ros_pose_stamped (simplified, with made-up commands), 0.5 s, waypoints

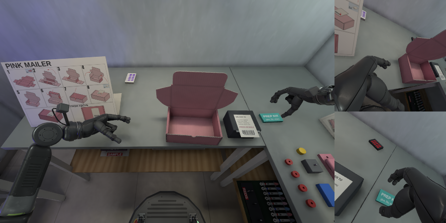R 475 -487 906, 0 14 -99, 100 3 0, 66, tips 15 6 125, 24 87 125, 6 87 125, -10 40 66, -22 39 59. L 365 168 909, -16 -91 -39, -95 4 31, 96, tips 15 12 123, 24 -106 124, 7 -106 125, -10 -40 66, -21 -39 60. Base. Head 0 50. Camera 86 -2 1378, 61 0 -79, 0 -100 0
right_pose: {position: {x: 0.4745, y: -0.4870, z: 0.9062}, orientation: {x: -0.694, y: -0.716, z: -0.051, w: 0.051}}
right_gripper: {position: 0.0656}
right_thumb: {thumb_x: 0.0149, thumb_y: 0.0064, thumb_z: 0.1246}
right_index: {index_x: 0.0238, index_y: 0.0868, index_z: 0.1253}
right_middle: {middle_x: 0.0061, middle_y: 0.0874, middle_z: 0.1252}
right_ring: {ring_x: -0.0099, ring_y: 0.0404, ring_z: 0.0660}
right_little: {little_x: -0.0215, little_y: 0.0392, little_z: 0.0594}
left_pose: {position: {x: 0.3648, y: 0.1683, z: 0.9088}, orientation: {x: 0.636, y: -0.538, z: 0.276, w: 0.479}}
left_gripper: {position: 0.0960}
left_thumb: {thumb_x: 0.0151, thumb_y: 0.0118, thumb_z: 0.1230}
left_index: {index_x: 0.0238, index_y: -0.1057, index_z: 0.1243}
left_middle: {middle_x: 0.0067, middle_y: -0.1060, middle_z: 0.1255}
left_ring: {ring_x: -0.0096, ring_y: -0.0402, ring_z: 0.0660}
left_little: {little_x: -0.0213, little_y: -0.0391, little_z: 0.0598}
base: {forward: 0.0000, left: 0.0000, turn_left: 0.000}
head: {pan: -0.002, tilt: 0.871}

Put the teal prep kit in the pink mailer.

right_pose: {position: {x: 0.5058, y: -0.5261, z: 0.8660}, orientation: {x: -0.693, y: -0.717, z: -0.050, w: 0.050}}
right_gripper: {position: 0.0658}
right_thumb: {thumb_x: 0.0150, thumb_y: 0.0061, thumb_z: 0.1246}
right_index: {index_x: 0.0240, index_y: 0.0869, index_z: 0.1252}
right_middle: {middle_x: 0.0060, middle_y: 0.0875, middle_z: 0.1253}
right_ring: {ring_x: -0.0099, ring_y: 0.0405, ring_z: 0.0654}
right_little: {little_x: -0.0210, little_y: 0.0393, little_z: 0.0593}
left_pose: {position: {x: 0.3658, y: 0.1681, z: 0.9084}, orientation: {x: 0.636, y: -0.538, z: 0.276, w: 0.479}}
left_thumb: {thumb_x: 0.0150, thumb_y: 0.0115, thumb_z: 0.1235}
left_index: {index_x: 0.0237, index_y: -0.1052, index_z: 0.1247}
left_middle: {middle_x: 0.0067, middle_y: -0.1058, middle_z: 0.1254}
left_ring: {ring_x: -0.0097, ring_y: -0.0401, ring_z: 0.0656}
left_little: {little_x: -0.0209, little_y: -0.0391, little_z: 0.0595}
base: {forward: 0.0001, left: 0.0000, turn_left: 0.000}
head: {pan: -0.005, tilt: 0.870}
